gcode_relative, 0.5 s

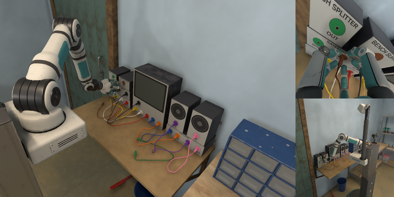R 656 336 140, 90 -1 -43, -13 -95 -27, 39, tips 0 -28 146, 24 -8 145, 16 22 147, -18 21 145, -29 -6 144. Base. Camera -96 -623 853, 63 55 -55, 69 -72 7

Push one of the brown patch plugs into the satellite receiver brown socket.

G91 G1 X-3.9 Y-0.2 Z-0.4 A0.0 B0.0 C0.0 S41.5
M100 (index) 2.7 -0.5 0.6
M100 (ring) 2.4 0.3 2.0
M100 (little) 5.5 -1.8 2.0
